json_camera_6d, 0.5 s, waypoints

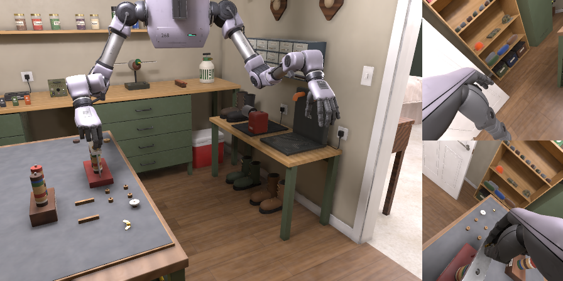R -410 14 1111, 1 93 37, 54 31 -78, 10, tips 15 32 124, 21 53 125, 5 60 126, -11 40 66, -27 38 60. L 381 -81 1129, 0 93 36, -22 -35 91, 96, tips 15 12 123, 26 -105 124, 5 -106 125, -16 -106 122, -40 -102 103. Base. Camera 584, 0 -93 -36
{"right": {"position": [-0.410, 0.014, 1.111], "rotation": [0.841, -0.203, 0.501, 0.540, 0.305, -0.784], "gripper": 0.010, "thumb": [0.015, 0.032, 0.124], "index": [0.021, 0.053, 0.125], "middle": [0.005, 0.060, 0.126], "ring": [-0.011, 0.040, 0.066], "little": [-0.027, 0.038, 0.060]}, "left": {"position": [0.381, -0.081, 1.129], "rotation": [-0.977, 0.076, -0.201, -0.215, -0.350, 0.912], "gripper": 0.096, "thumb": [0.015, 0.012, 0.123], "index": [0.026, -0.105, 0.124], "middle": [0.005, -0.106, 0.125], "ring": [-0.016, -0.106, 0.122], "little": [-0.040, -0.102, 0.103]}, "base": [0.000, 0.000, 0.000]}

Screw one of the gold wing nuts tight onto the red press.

{"right": {"position": [-0.411, 0.016, 1.107], "rotation": [0.891, 0.160, -0.425, -0.454, 0.322, -0.831], "gripper": 0.000, "thumb": [0.016, 0.046, 0.120], "index": [0.021, 0.047, 0.122], "middle": [0.005, 0.050, 0.122], "ring": [-0.011, 0.040, 0.061], "little": [-0.027, 0.038, 0.055]}, "left": {"position": [0.381, -0.081, 1.129], "rotation": [-0.977, 0.077, -0.201, -0.215, -0.350, 0.912], "gripper": 0.096, "thumb": [0.015, 0.012, 0.123], "index": [0.026, -0.105, 0.124], "middle": [0.005, -0.106, 0.125], "ring": [-0.016, -0.106, 0.122], "little": [-0.040, -0.102, 0.103]}, "base": [0.000, 0.000, 0.000]}
